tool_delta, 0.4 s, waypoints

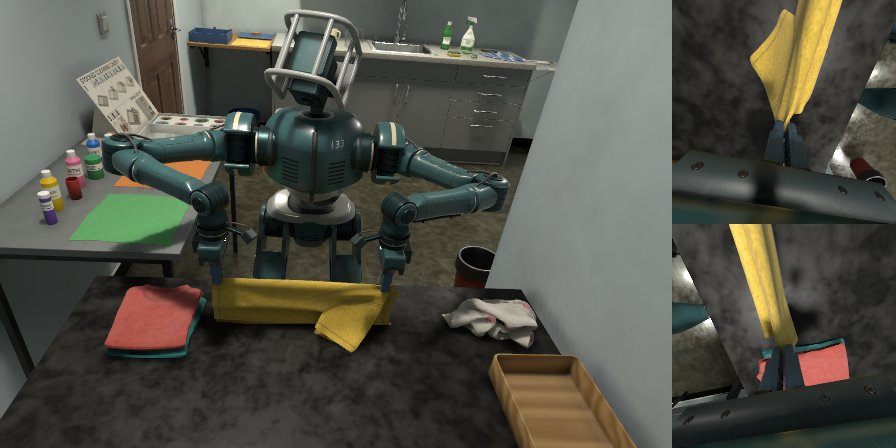R -227 666 815, 1 100 -1, 3 -1 -100, 5. L 169 666 823, -1 100 -1, -3 1 100, 4. Base. Camera 1540, 4 52 85, 100 -8 0

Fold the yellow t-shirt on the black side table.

R500470472500499500501 L500530472500500500502 B500500500
